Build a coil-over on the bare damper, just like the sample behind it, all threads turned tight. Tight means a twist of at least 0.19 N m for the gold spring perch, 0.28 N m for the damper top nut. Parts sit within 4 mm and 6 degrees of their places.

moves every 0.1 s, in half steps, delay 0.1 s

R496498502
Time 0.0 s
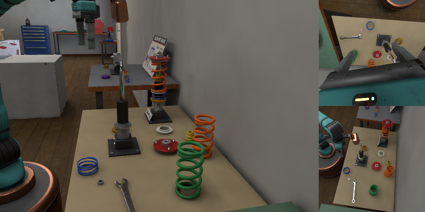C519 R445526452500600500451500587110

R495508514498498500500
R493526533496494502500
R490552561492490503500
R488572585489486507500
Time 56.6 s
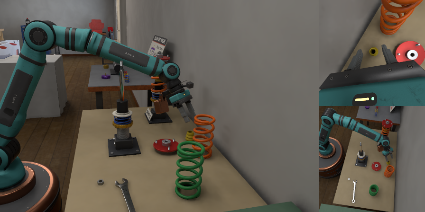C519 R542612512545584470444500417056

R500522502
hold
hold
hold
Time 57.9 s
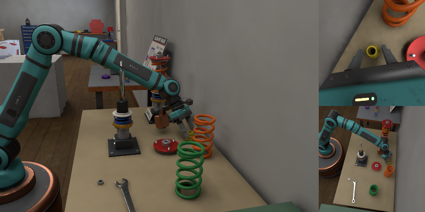C519 R542631513545584470444500417056

hold
R498496500500500500481
hold
hold
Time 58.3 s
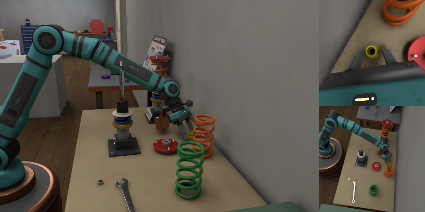C519 R542631513545584470444500417043

hold
R498498502498500500497
hold
hold
hold
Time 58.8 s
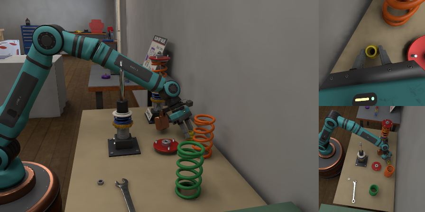C519 R542631513545584469444500417038

R494472499
R490446499502502500500
R478414494502506500500
R465398491502510500500
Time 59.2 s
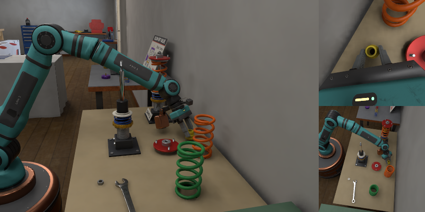C519 R542628513545584469444500417038

R445388485502514500500
R429384481502518502500
R418384478502522502500
R416384478502524502500
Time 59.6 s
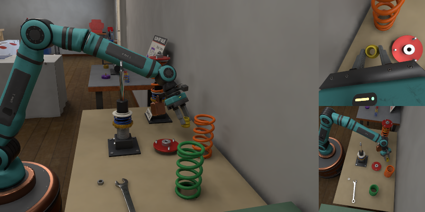C519 R534611510542584467438501421038

R414384478500526502500
R414384476500526502500
R412382476500526502500
R414382476500524500500
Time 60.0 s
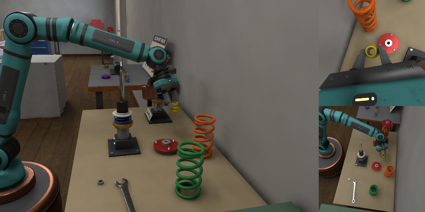C519 R520592507536585462427500431038

R412382477500524500500
R412384477500524500500
R414384478498526500500
R414384476498526500500
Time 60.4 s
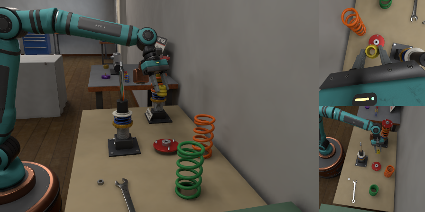C519 R506572503531585458419501442038

R414384476498526500500
R412384476498524500500
R412382477498524500500
R412386477496524500500
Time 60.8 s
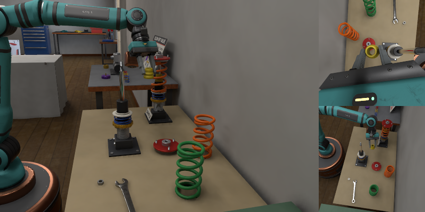C519 R491553498524585453411500455038

R412396476496522500500
R412412474496518500500
R416442474
R426472477498506500500
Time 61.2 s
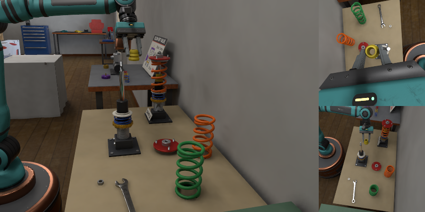C519 R477536494518584449406500466038

R447498483
R469512491
R486514497
hold
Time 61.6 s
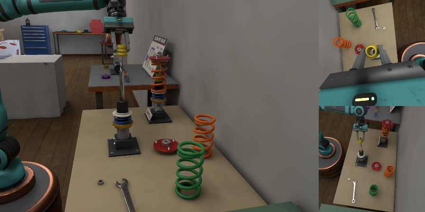C519 R467533491517584448405500468038

hold
hold
hold
R498520500
R498542500
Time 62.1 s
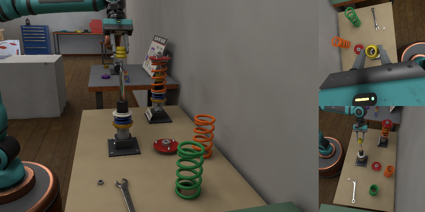C519 R467535491517584448405500469038

R498558500
R498558500
R498548500
R498542500
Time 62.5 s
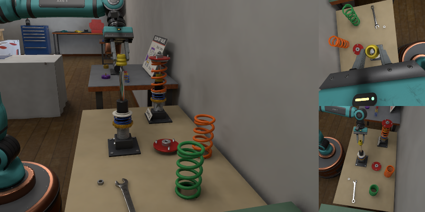C519 R467543491517584448405500469038

R496542500
R496548502
R498566502
R498582502
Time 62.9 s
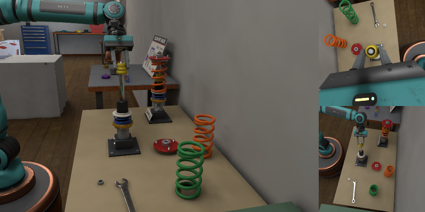C519 R467551491517584448405500469038

R498592500
R498592500
R498580500
R498568500
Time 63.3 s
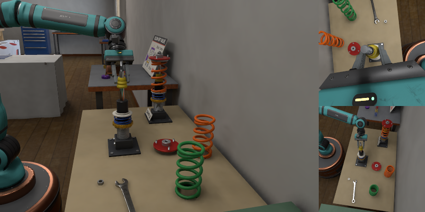C519 R467568491517584448405500469038

R498550502
R498538502
R498520502
hold
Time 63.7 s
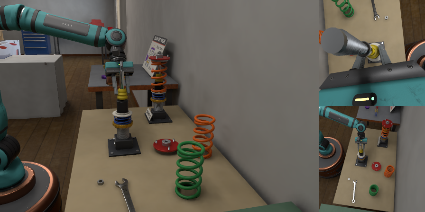C519 R467576491517584448405500469038

hold
hold
R496500500502500498516
hold
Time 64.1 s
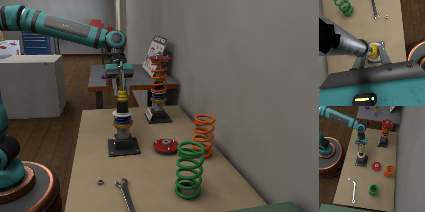C519 R467577491517584448405500469038

R498498500
R498496500500500500500
R497484508
R490464521
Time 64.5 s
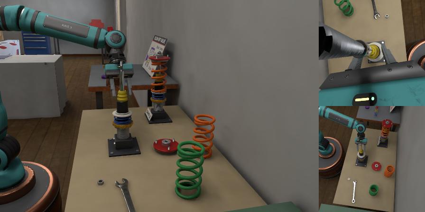C519 R467578491517584448405500469054

R486440537
R485422549
R507424555
R539440556500502500500
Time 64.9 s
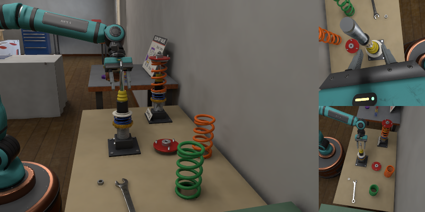C519 R466570496517584448405500469054

R578468550500504500500
R607496536500506500500
R623508514500506500500
R628498490502508500500
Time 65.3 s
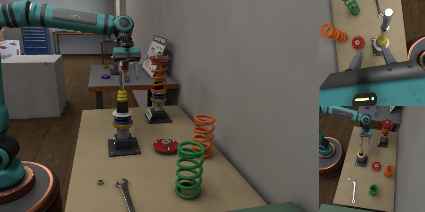C519 R476563504516584448404500470054

R627488470502508500500
R627488456
R625502450500504500540
R626516448500504498540
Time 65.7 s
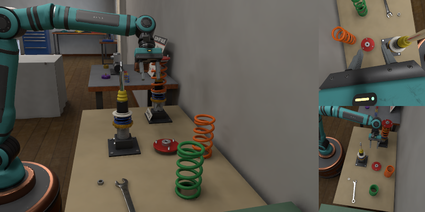C519 R498562501513585449403500475054

R624528448500502498540
R624532448498502498522
R624534448
R623534450
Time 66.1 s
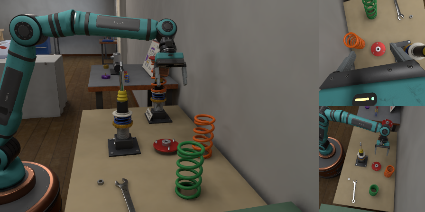C519 R519566492512585449403500477099

R619536451
R611536454500500500500
R592540461
R567546470
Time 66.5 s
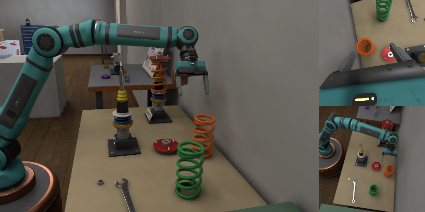C519 R540573484512585449403500477099

R540546482
R519538494
R506526499
R500512500500502498500
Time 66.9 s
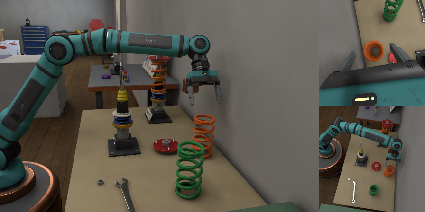C519 R550581479512585449403500477099

hold
hold
hold
R498522500
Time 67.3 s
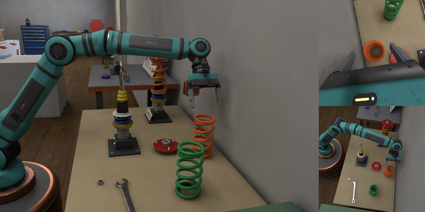C519 R550583479512585449402500478099

R498546500
R498564500
R498562500
R498552500
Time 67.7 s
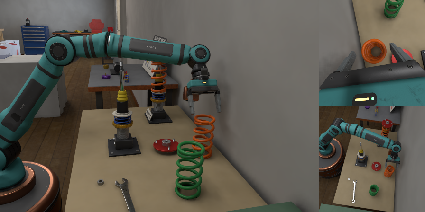C519 R550591479512585448402501478099

R498542502
R498526502
hold
hold
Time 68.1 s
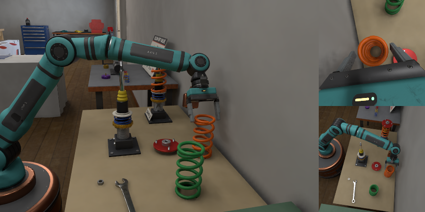C519 R550598479512585448402500478099

R496498500500498500481
hold
hold
R498496502500500500493
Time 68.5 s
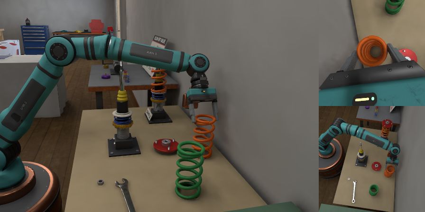C519 R550598479513585449403501477085

hold
R498496502500500502492
hold
hold
hold
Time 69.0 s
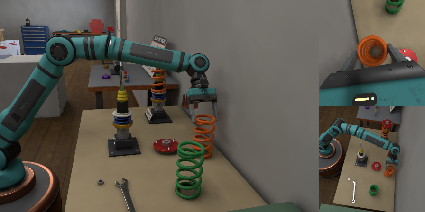C519 R550598479512585449403501477085

R494470501
R490442501
R476406504
R459384508
R438368514
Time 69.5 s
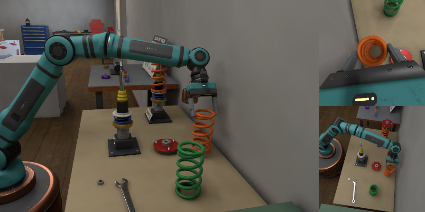C519 R548590479511585449403499477085

R422368517498500498500
R412368518
R408372519
R408374519
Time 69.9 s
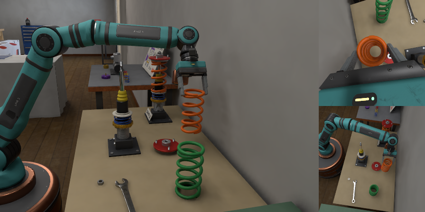C519 R536569482512585449403499477085

R410374519
R410374518
R408372517
R408374517
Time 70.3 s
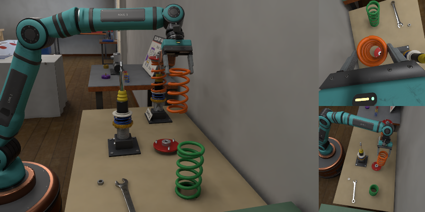C519 R521550485511585449403499477085

R408374517
R410374519
R408374519
R408374519
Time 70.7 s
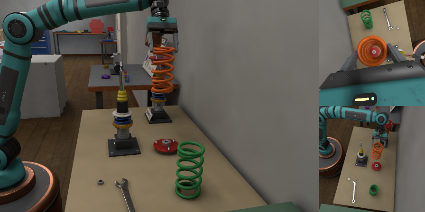C519 R504527488511585449403499477085

R408374517
R408374517
R406380515
R396398512
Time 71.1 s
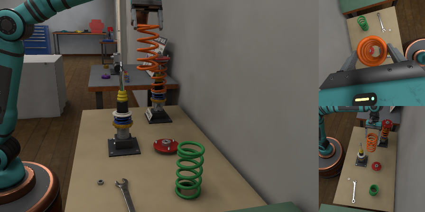C519 R491510491511585449403499477085

R389424505
R393454502
R408480497
R438502498
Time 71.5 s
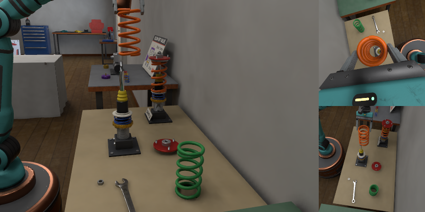C519 R473499491512585449403500477085

R464514499
R484510500
hold
R494494503
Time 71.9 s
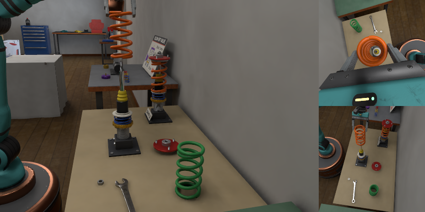C519 R467502491512585449403500477085

hold
hold
hold
hold
R496516502
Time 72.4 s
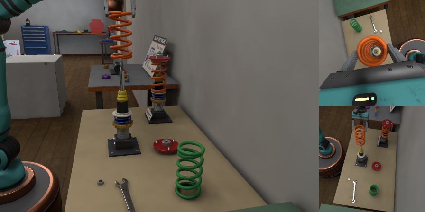C519 R467502491512585449403500477085

R494544499502498498500
R494576499
R492596501
R496608502500500502500
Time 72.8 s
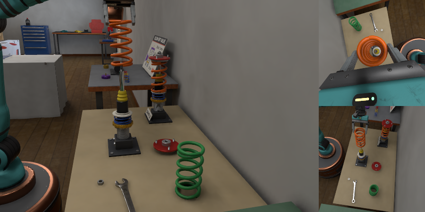C519 R467511491513585450403501477085

R496614504
R496614504
R496614504
R494608503
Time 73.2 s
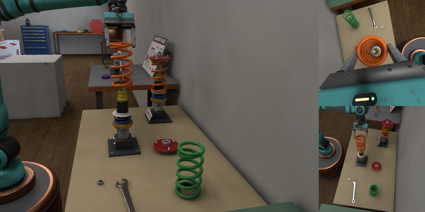C519 R467532491513585450403501477085

R496602502
R496586502
R496568502
R496546504
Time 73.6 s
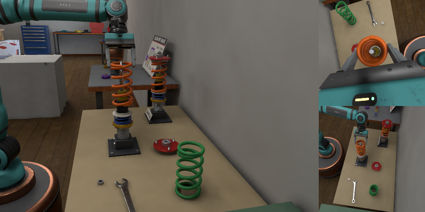C519 R467551491513585450403501477085

R496530504
R496522502
R496516502
R496508502
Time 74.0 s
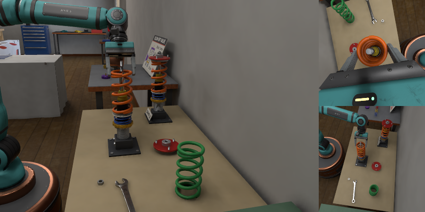C519 R467557491512586450403500477085

hold
hold
hold
R498498500500500498513
hold
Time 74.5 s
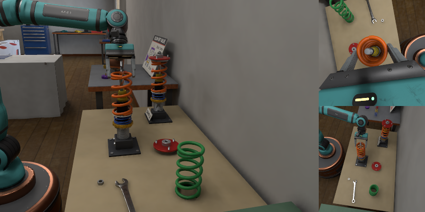C519 R467558491512586450403500477085

hold
hold
R497486508
R494464522
R491440535
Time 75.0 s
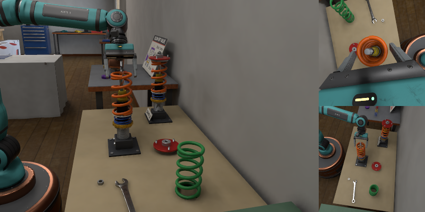C519 R467558491513586450403501477098

R491422547
R509424553500502500500
R543440558
R577472552498504502500
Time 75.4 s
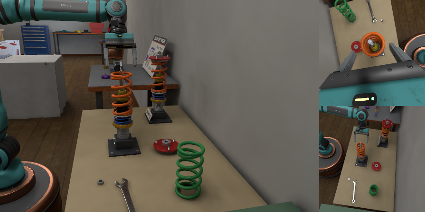C519 R467545499513586450403501477098

R606506542498506500500
R618536527498506500500
R619560515498506500500
R608578500498506500500
